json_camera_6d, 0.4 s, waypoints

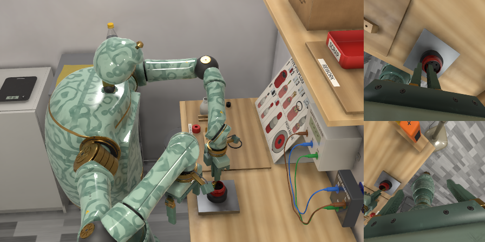R 8 231 1157, 2 78 63, -55 53 -64, 110. L 124 200 1530, 2 78 62, 38 57 -73, 14. Base. Camera 1216, -2 -78 -63
{"right": {"position": [0.008, 0.231, 1.157], "rotation": [0.835, 0.333, -0.437, -0.550, 0.532, -0.644], "gripper": 0.110}, "left": {"position": [0.124, 0.200, 1.530], "rotation": [0.923, -0.249, 0.293, 0.385, 0.567, -0.728], "gripper": 0.014}, "base": [0.000, 0.000, 0.000]}

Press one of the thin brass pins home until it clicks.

{"right": {"position": [0.008, 0.231, 1.157], "rotation": [0.835, 0.333, -0.438, -0.550, 0.533, -0.644], "gripper": 0.110}, "left": {"position": [0.121, 0.152, 1.560], "rotation": [0.980, -0.133, 0.146, 0.197, 0.608, -0.769], "gripper": 0.014}, "base": [0.000, 0.000, 0.000]}
